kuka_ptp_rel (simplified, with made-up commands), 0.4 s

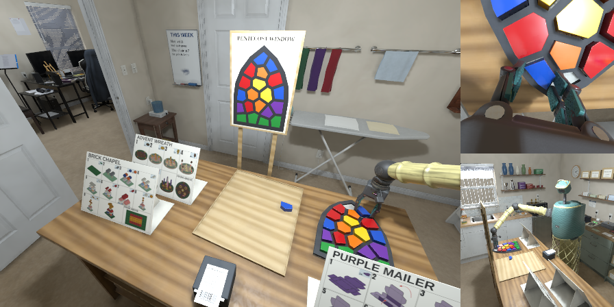R joints 114 60 32 79 -68 -57 -131, 748 -652 908, 0 0 -100, 68 73 0, 55. Torso joints 759. Base. Head 0 33. Camera 139 -2 1627, 83 0 -55, 0 -100 0

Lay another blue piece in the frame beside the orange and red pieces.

PTP_REL {A1 -0.96, A2 -0.29, A3 -0.01, A4 -0.41, A5 0.26, A6 0.84, A7 -0.19}
GRIP(43.9)
